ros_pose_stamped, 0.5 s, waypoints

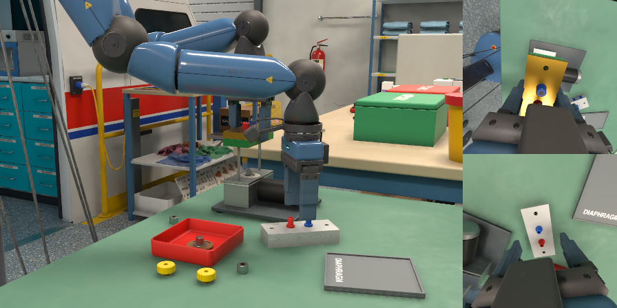R 576 -268 66, 0 0 -100, 11 -99 0, 80. L 507 -51 161, 0 0 -100, 85 -53 0, 58. Base. Camera 386 -1166 347, 7 98 -20, 100 -7 0
right_pose: {position: {x: 0.5763, y: -0.2681, z: 0.0659}, orientation: {x: -0.998, y: -0.055, z: 0.001, w: 0.002}}
right_gripper: {position: 0.0797}
left_pose: {position: {x: 0.5075, y: -0.0511, z: 0.1612}, orientation: {x: -0.873, y: -0.487, z: 0.001, w: 0.002}}
left_gripper: {position: 0.0580}
base: {forward: 0.0000, left: 0.0000, turn_left: 0.000}

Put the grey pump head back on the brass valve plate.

right_pose: {position: {x: 0.5756, y: -0.2680, z: 0.0666}, orientation: {x: -0.998, y: -0.055, z: 0.000, w: 0.002}}
left_pose: {position: {x: 0.5067, y: -0.0511, z: 0.1565}, orientation: {x: -0.873, y: -0.487, z: 0.000, w: 0.001}}
left_gripper: {position: 0.0470}
